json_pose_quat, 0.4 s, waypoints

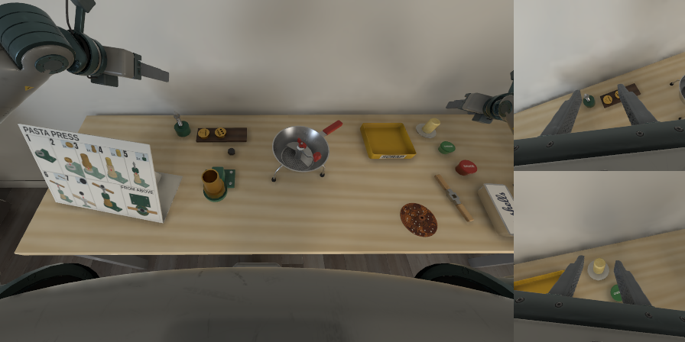R 692 -720 204, 68 -28 -68, -39 -92 -1, 60. L 617 276 394, 69 -16 -70, -23 -97 0, 72. Base. Head 0 60. Camera 122 -1 752, 50 0 -87, 0 -100 0
{"right": {"position": [0.692, -0.720, 0.204], "rotation": [0.075, 0.896, -0.186, 0.395], "gripper": 0.060}, "left": {"position": [0.617, 0.276, 0.394], "rotation": [0.044, 0.917, -0.108, 0.382], "gripper": 0.072}, "base": [0.000, 0.000, 0.000], "head": [0.001, 1.047]}

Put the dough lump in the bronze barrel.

{"right": {"position": [0.743, -0.746, 0.118], "rotation": [0.106, 0.880, -0.232, 0.402]}, "left": {"position": [0.616, 0.276, 0.394], "rotation": [0.045, 0.917, -0.108, 0.383]}, "head": [0.002, 1.046]}
